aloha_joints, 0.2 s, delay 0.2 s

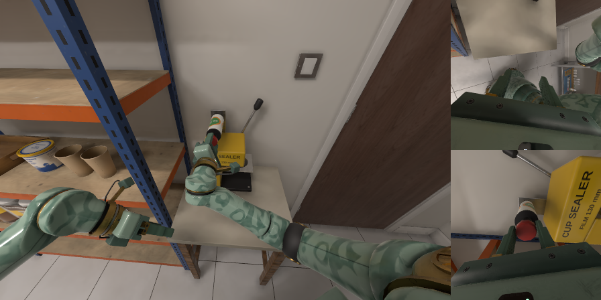R joints 37 8 -44 107 -27 -97 -17, 593 -157 336, 90 -44 1, -12 -26 -96, 40. L joints 57 42 -58 120 -120 84 -3, 397 58 227, -6 -62 -78, -66 -56 50, 58. Torso joints 300. Base. Head -22 38. Camera 159 -33 648, 73 -29 -62, -37 -93 0
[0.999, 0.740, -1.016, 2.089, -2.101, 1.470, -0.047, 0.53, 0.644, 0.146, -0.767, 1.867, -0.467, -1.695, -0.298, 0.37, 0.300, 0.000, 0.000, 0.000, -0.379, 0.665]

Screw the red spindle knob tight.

[0.999, 0.742, -1.014, 2.085, -2.096, 1.469, -0.052, 0.53, 0.567, 0.046, -0.652, 1.859, -0.600, -1.523, 0.282, 0.32, 0.300, 0.000, 0.000, 0.000, -0.378, 0.665]
